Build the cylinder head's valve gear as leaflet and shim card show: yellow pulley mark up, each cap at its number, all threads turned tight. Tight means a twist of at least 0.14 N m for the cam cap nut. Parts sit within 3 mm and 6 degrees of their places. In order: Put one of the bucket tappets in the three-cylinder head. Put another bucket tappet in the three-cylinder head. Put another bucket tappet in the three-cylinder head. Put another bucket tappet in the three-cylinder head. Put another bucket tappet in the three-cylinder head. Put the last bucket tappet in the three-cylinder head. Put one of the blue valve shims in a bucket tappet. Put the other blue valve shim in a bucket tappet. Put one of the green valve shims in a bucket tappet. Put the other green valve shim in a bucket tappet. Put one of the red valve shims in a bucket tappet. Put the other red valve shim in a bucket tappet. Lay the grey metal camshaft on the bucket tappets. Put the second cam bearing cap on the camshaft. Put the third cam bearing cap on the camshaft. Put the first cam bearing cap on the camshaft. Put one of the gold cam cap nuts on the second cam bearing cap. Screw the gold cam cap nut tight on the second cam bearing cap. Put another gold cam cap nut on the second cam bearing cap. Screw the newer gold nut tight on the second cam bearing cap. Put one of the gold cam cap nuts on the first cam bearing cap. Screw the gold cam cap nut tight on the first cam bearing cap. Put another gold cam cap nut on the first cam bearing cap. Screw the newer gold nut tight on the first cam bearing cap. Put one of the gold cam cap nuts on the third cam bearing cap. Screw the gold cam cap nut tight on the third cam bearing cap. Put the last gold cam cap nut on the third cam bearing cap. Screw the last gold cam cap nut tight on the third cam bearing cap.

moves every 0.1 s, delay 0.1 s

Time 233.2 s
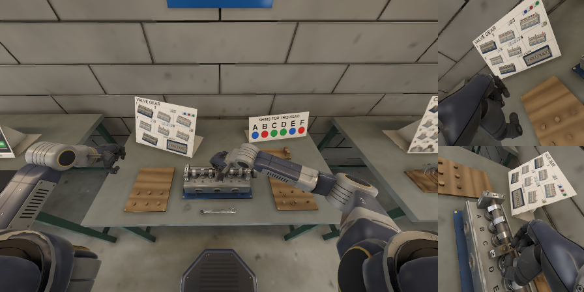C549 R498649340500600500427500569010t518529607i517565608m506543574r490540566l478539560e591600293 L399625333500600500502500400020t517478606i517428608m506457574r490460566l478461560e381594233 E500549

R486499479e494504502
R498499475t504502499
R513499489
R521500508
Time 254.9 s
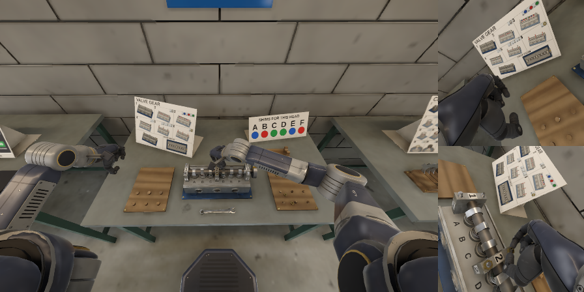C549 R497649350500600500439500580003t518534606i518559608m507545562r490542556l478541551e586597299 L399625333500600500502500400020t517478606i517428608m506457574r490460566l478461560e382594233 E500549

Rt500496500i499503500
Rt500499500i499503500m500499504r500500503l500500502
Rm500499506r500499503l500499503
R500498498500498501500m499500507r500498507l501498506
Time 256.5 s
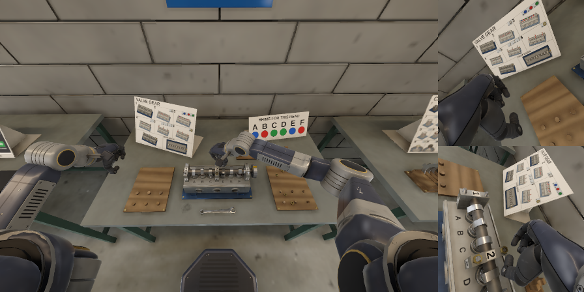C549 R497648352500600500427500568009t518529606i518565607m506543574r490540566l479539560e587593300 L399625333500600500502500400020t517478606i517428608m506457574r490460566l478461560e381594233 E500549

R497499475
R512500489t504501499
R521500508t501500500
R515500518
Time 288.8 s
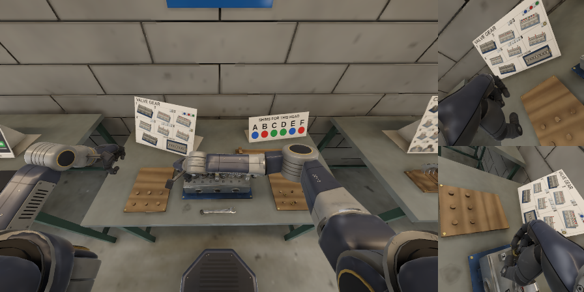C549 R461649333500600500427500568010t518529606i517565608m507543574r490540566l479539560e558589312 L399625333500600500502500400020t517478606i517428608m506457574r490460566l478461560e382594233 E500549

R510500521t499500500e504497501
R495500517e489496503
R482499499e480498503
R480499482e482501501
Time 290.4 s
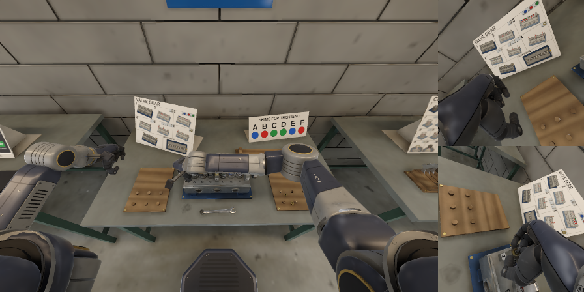C549 R461649333500600500427500568010t518529606i517565608m507543574r490540566l479539560e558589312 L399625333500600500502500400020t517478606i517428608m506457574r490460566l478461560e382594233 E500549

R510500521e504496501
R496500517t499500500e489496503
R482499499
R480499483
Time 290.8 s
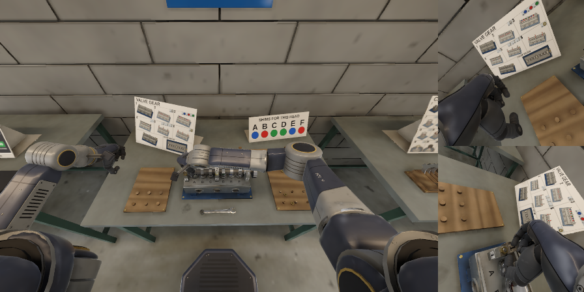C549 R461649340500600500427500569010t518529606i517565608m507543574r490540566l479539560e559588312 L399625333500600500502500400020t517478606i517428608m506457574r490460566l478461560e381594233 E500549

R492499476t502501500
R502499475t507501500
R508500488t504501500
Rt501500500
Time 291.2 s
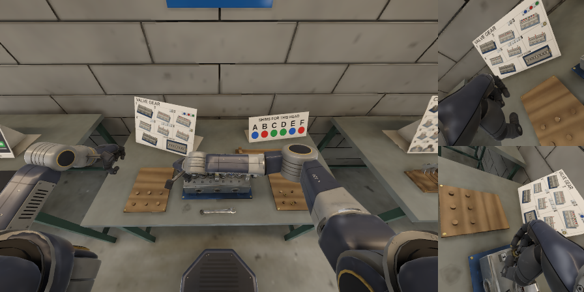C549 R460649332500600500427500568010t517529606i517565608m507543574r490540566l479539560e558589312 L399625333500600500502500400020t517478606i517428608m506457574r490460566l478461560e382594233 E500549

R503500499
hold
R503499501
R510499509
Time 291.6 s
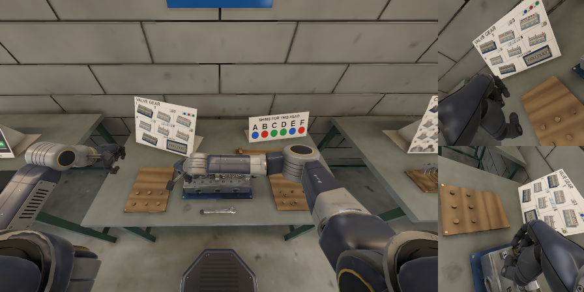C549 R461649332500600500427500568010t518529606i517565608m507543574r490540566l479539560e559590311 L399625333500600500502500400020t517478606i517428608m506457574r490460566l478461560e382594233 E500549

R516499518e513494501
R510500522e503493503
R496500517e490495503
R483499499
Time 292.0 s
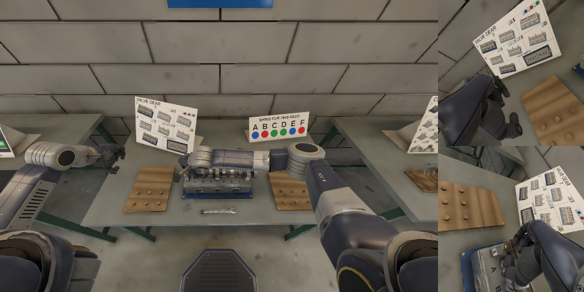C549 R464649339500600500427500568010t518529606i517565608m507543574r490540566l479539560e562588312 L399625333500600500502500400020t517478606i517428608m506457574r490460566l478461560e382594233 E500549

R480499483
R492499476
R503499476t507501500
R517500498
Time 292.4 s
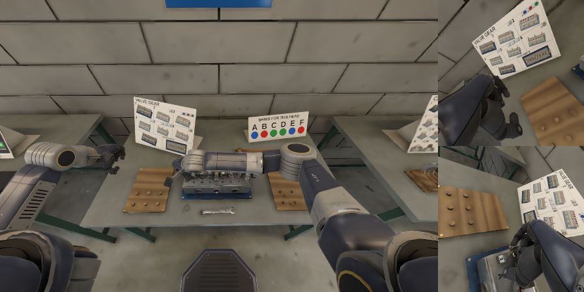C549 R459649333500600500427500568010t516529607i517565608m507543574r490540566l479539560e556588311 L399625333500600500502500400020t517478606i517428608m506457574r490460566l478461560e381594233 E500549

R520500514e517496500
R510500521e504494502
R496500518t499500500e489495503
R483499499e481497503
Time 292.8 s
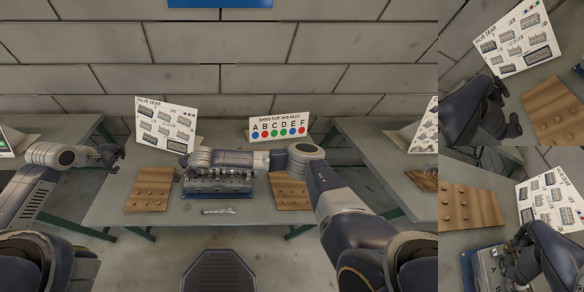C549 R463649339500600500427500568010t518530607i517565608m507543574r490540566l479539560e562588312 L399625333500600500502500400020t517478606i517428608m506457574r490460566l478461560e382594233 E500549

R480499483
R492499476
R504499477t507502499
R518500498t504501499
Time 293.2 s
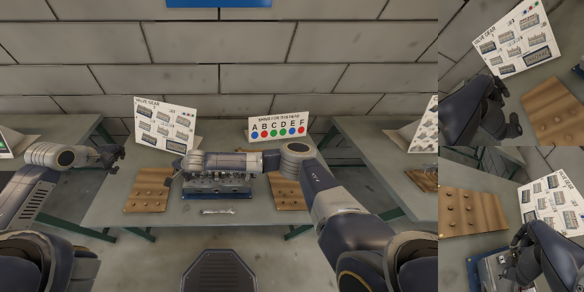C549 R459649333500600500427500568010t516529607i517565608m507543574r490540566l479539560e556588312 L399625333500600500502500400020t517478606i517428608m506457574r490460566l478461560e381594233 E500549

R521500515t501500500
R510500521
R496500518e489493504
R482499499
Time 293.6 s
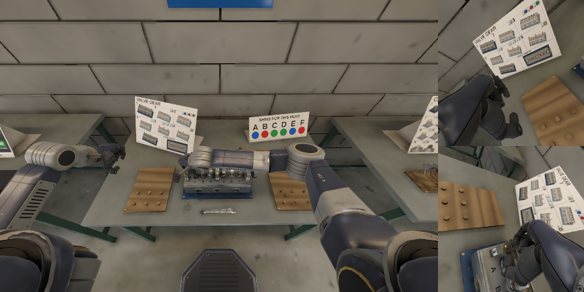C549 R463649339500600500427500568010t518529607i517565608m507543574r490540566l479539560e562588311 L399625333500600500502500400020t517478606i517428608m506457574r490460566l478461560e382594233 E500549

R480499482
R492498476
R504498477t507502498
R518500498
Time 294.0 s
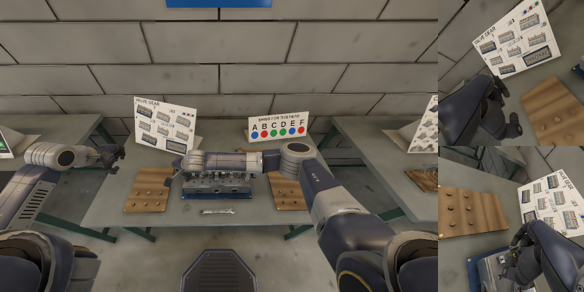C549 R459649333500600500427500568011t517529607i517565608m507543574r490540566l479539560e556588312 L399625333500600500502500400020t517478606i517428608m506457574r490460566l478461560e382594233 E500549

R521500515t500501500e517496500
R510500521
R496500518t499500500
R482500499
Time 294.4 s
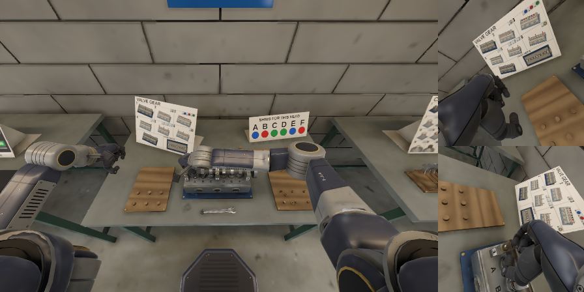C549 R463649339500600500427500568010t518530607i517565608m507543574r490540566l479539560e562587312 L399625333500600500502500400020t517478606i517428608m506457574r490460566l478461560e382594233 E500549

R480499483
R492499475
R504499475e509502498
R515499491t509501500e516499499
